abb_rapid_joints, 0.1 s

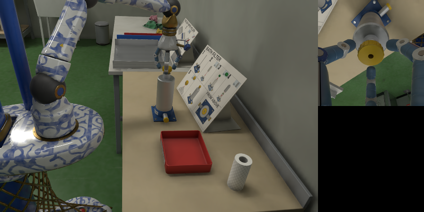R joints -55 31 -45 83 22 75 173, 512 203 248, 1 -1 -100, -96 -27 -1, 57, tips 0 -36 146, 32 18 146, -32 19 146. Torso joints 564. Base. Camera 271 -786 691, 18 82 -54, 98 -18 6
MoveAbsJ [-54.9,31.1,-45.3,82.8,22.0,75.0,172.7], vmax, fine, tool0;
g_MoveTo 57.1;
Set_thumb [0.0,-36.5,146.4];
Set_index [31.6,18.1,146.3];
Set_middle [-31.8,18.5,146.2];
Set_torso [563.6];
Set_base [0.0,0.0,0.0];

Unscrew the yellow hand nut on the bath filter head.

MoveAbsJ [-54.8,31.1,-45.3,82.9,21.8,75.0,172.6], vmax, fine, tool0;
g_MoveTo 51.9;
Set_thumb [0.0,-32.5,146.4];
Set_index [28.6,16.1,146.3];
Set_middle [-28.8,16.5,146.2];
Set_base [0.0,0.1,0.0];
